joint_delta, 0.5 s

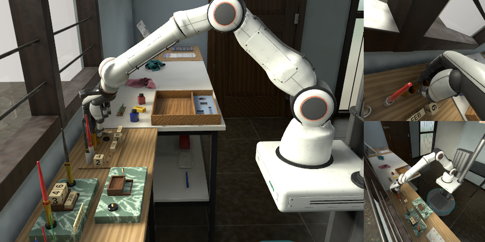R joints 16 40 83 148 -36 -106, 762 -258 60, 0 0 -100, 64 -77 0, 3, tips 22 55 176, 33 81 178, 8 78 178, -14 58 81, -31 59 73. Torso joints 478. Base. Camera 458 903 592, -2 -92 -39, -100 2 -1

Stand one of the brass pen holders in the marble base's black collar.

R499474511519486487497t501513496i498492497m500494497r499502498l501500500
